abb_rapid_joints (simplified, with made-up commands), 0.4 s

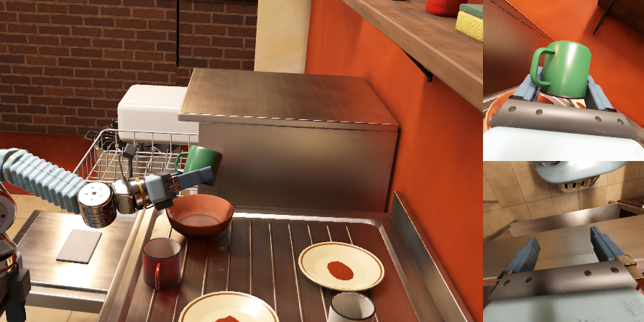R joints -16 -3 26 84 -15 111 37, 313 -139 942, 0 0 -100, 0 100 0, 94. L joints 11 -4 32 110 -129 51 -46, 580 268 1040, 90 39 18, 30 -88 38, 73. Torso joints 247. Camera 646 -794 1529, 1 92 -39, 100 1 5
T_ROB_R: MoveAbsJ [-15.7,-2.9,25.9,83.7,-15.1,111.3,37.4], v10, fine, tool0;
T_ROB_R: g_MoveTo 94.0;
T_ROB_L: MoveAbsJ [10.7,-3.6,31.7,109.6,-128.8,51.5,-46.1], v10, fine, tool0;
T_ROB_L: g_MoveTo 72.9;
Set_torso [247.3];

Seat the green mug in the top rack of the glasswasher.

T_ROB_L: MoveAbsJ [9.9,-4.3,32.2,104.4,-113.4,47.6,-53.3], v60, fine, tool0;
T_ROB_L: g_MoveTo 63.4;
